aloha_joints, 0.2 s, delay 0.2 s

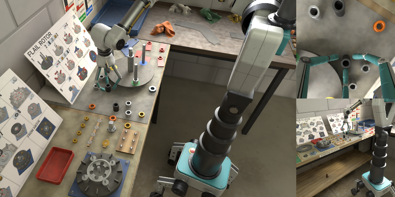R joints 100 5 -124 86 103 -58 65, 587 64 833, 0 0 -100, 98 17 0, 43, tips 0 -28 199, 25 14 199, -24 14 199. Torso joints 375. Base. Camera 106 740 1624, 25 -64 -73, -91 -41 5
[1.752, 0.081, -2.159, 1.507, 1.791, -1.017, 1.143, 0.25, 0.000, -0.028, 0.199, 0.025, 0.014, 0.199, -0.024, 0.014, 0.199, 0.375, 0.000, 0.000, 0.000]

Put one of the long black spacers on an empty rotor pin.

[1.753, 0.082, -2.159, 1.508, 1.791, -1.017, 1.143, 0.18, 0.000, -0.022, 0.199, 0.018, 0.010, 0.199, -0.019, 0.011, 0.199, 0.375, 0.000, 0.000, 0.000]
